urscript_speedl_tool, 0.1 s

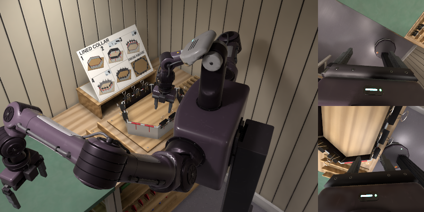R 20 1132 1251, -7 100 3, 95 7 -31, 61. L -386 846 578, 0 100 0, 41 0 91, 110. Base. Camera 1313, 0 67 75, 100 0 0

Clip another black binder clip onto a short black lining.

speedl(in_tool([-0.198, -0.182, 0.046, 0.18, -0.07, -0.90]), a=5) # right
rq_move(114) # right
speedl(in_tool([-0.003, -0.003, -0.001, 0.00, 0.00, 0.00]), a=5) # left
rq_move(0) # left
set_base([0.000, 0.000, 0.00])
